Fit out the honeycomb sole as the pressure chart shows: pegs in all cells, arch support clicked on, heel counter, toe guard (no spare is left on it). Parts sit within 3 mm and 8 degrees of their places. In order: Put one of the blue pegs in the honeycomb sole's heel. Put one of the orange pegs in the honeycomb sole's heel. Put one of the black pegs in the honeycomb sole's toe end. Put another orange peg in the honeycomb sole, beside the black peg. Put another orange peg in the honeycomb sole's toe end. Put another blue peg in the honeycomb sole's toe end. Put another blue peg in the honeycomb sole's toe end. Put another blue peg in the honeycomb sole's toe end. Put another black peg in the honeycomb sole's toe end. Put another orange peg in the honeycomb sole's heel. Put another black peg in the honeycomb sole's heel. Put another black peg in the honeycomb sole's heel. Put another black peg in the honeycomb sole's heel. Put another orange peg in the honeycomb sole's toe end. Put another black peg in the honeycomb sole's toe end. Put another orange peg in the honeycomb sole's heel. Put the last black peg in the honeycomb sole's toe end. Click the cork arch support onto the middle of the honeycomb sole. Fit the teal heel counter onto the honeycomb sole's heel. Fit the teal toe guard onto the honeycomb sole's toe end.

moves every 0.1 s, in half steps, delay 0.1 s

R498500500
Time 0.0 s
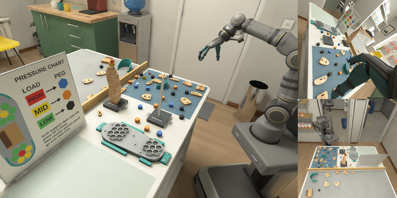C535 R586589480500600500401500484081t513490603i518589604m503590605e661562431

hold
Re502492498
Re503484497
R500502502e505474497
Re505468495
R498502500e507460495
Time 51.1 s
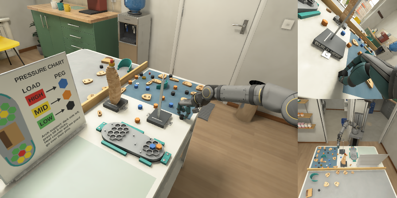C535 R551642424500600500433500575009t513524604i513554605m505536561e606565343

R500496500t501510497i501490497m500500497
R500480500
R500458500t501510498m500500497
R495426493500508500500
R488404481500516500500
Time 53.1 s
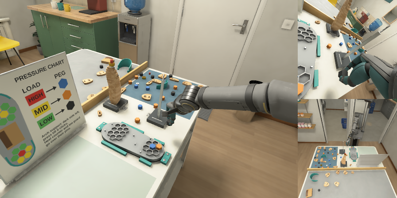C535 R530621390500600500479500598009t513524604i513554605m506537553e588544312

hold
B507497507
B519491520
B532485534
B543481545
B551478553
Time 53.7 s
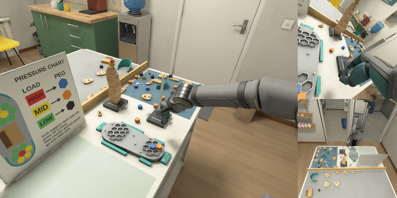C535 R522621392500600500474500596009t513524604i513554605m506537553e584544318

B555476558
B555476559
B552477555
B546480548
B536484538
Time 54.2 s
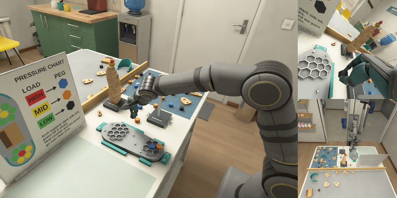C535 R489621398500600500455500589009t513524604i513554605m506537553e565544338

B523490525
B510496511
hold
hold
hold
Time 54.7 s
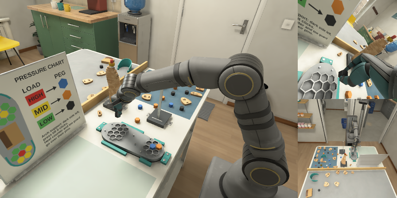C535 R476621398500600500448500585009t513524604i513554605m506537553e557544344

hold
hold
hold
R500512500
R498526500
R498542498
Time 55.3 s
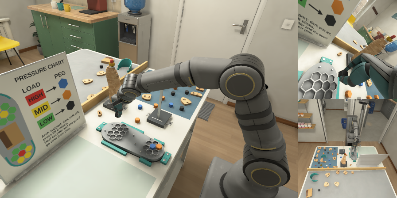C535 R476621398500600500448500585009t513524604i513554605m506537553e557544344

R498550498
R498546498
R500536500
R500522502
hold
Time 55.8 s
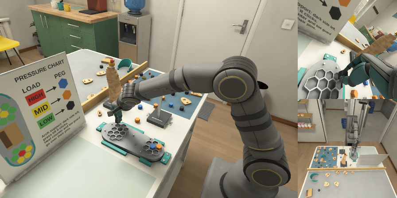C535 R476630397500600500448500585009t513524604i513554605m506537553e553546344

R500504500
hold
hold
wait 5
Rt500511497
hold
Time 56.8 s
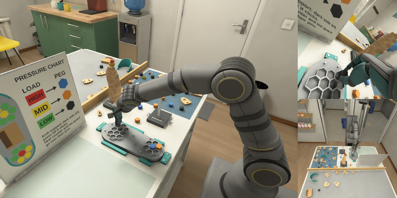C535 R476631397500600500448500585009t513524604i513554605m506537553e553546344

hold
R500506500
R500512500500498500500
R500516500
R500516500
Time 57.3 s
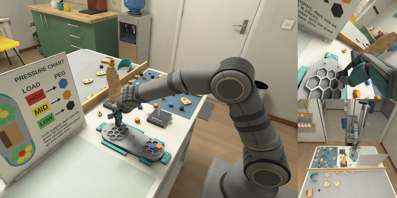C535 R476632397500600500447500585008t512525604i513554605m506537553e552547344

R500514500
R500510500
R500508502
R500508502
R500508502
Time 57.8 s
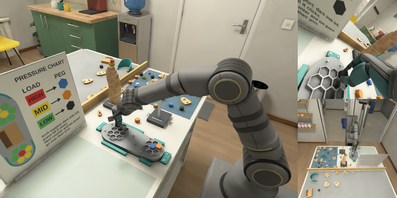C535 R476635397500600500447500585008t512525604i513554605m506537553e551547344

R502510500
hold
hold
hold
hold
Rt501505499i501495499
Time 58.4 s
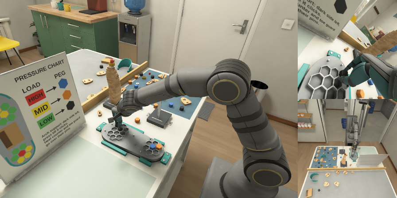C535 R476636397500600500447500585008t512525604i513554605m506537553e551548344

Rt500499500i500499500
Ri500501500
Rt500498500i500501500
Rt500498500i500502500
Rt500497500i500503500
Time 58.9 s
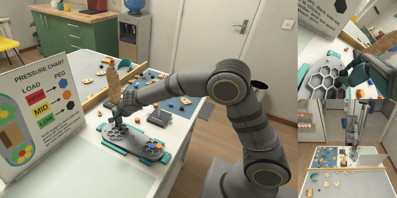C535 R476636397500600500447500585011t512523604i513556605m506537553e551548344

Rt500494500i500506500m500499504
Rm500499506
Rm500499507
Rm500500505
Rt501499500i500501500m500500504
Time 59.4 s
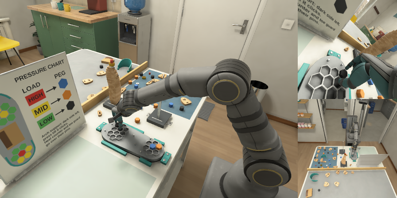C535 R476636397500600500447500585019t512517604i513562605m506536558e551548344

hold
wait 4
R500490502
R501472504
R504444511
R511412523500498500500
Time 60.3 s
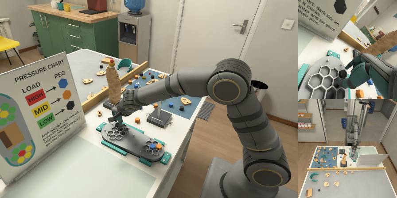C535 R476635397500600500447500585020t513517604i513563605m506536562e551547344

R521394544500494500500
R535390565498490500500
R545398584498486500500
R552410598498482500500
R556416607500478500500
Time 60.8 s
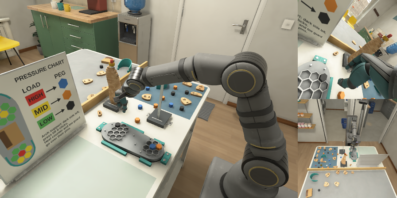C535 R480617406500600500444500583020t513516604i513563605m506536562e560543347

R557420611500476500500
R559422614500476500500
R559424614500476502500
R559424614500476502500
R559424612502476502500
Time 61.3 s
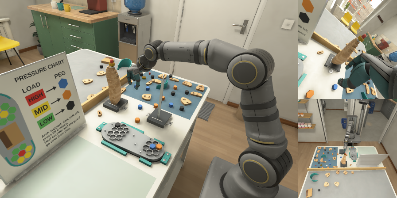C535 R491601427500600499432501573020t513516604i513563605m506536562e567544356

R563436612502476500500
R571454612502476500500
R581490604500476500500
R587532589500476500500
R587570569500476500500
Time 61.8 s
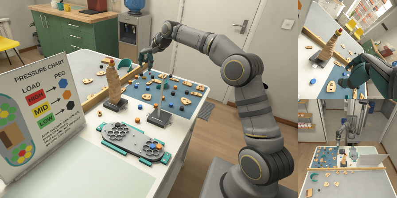C535 R504590448500600500421500562020t513516604i513563605m506536562e569551370

R583598551500476500500
R579612540500476500500
R576618535500478500500
R569622530500480500500
R558624525500482500500
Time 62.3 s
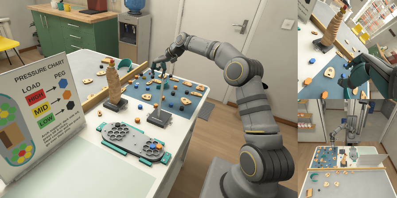C535 R520608459500600500412500548020t513516604i513563605m506536562e577558379

R545616518500486500500
R530604513500490500500
R517584506
R510564502
R504542501
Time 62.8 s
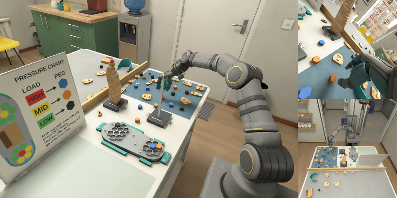C535 R529629463500600499408500540020t513516604i513563605m506536562e583565385

R502524500
hold
hold
hold
hold
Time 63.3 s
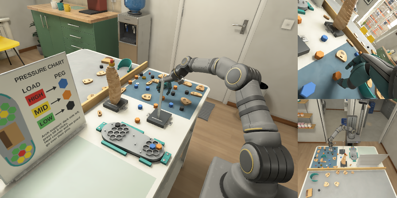C535 R529635463500600499408500540020t513516604i513563605m506536562e583567386

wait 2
R499512496502504500500
R499524494502508500500
R499532494500508500500e511500498
R501532496500506500500t500502500i500497500
R500526498t500508500i500491500
